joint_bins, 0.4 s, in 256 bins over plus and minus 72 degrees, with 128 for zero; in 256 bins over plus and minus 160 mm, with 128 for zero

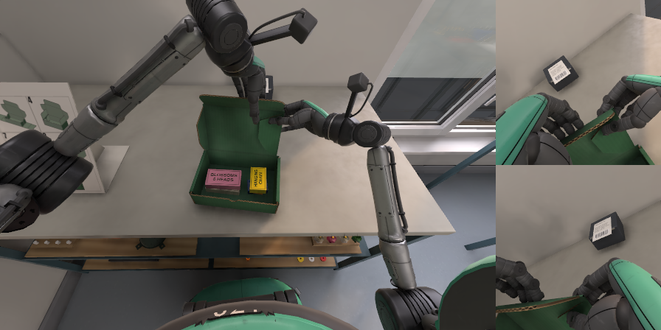R joints 9 14 4 123 53 -63 53, 511 -119 970, 19 92 -34, 96 -24 -13, 1, tips 15 39 123, 20 55 125, 4 55 124, -12 54 121, -28 53 109. L joints 74 15 -56 104 46 -94 56, 492 -73 1019, -8 -15 -99, -96 27 4, 52, tips 15 -11 125, 21 -78 125, 4 -79 125, -12 -78 121, -28 -80 109. Torso joints 240. Base. Head -6 46. Camera 135 -9 1283, 60 -7 -80, -10 -99 1

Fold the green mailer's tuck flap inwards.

128 128 128 128 128 128 128 0 128 129 127 127 127 128 128 127 127 128 127 127 128 128 128 130 129 130 129 126 128 128 123 128 127 128 128 129 129 128 129 128 128 128 128 128 128 128 128 128 128 128 128 128
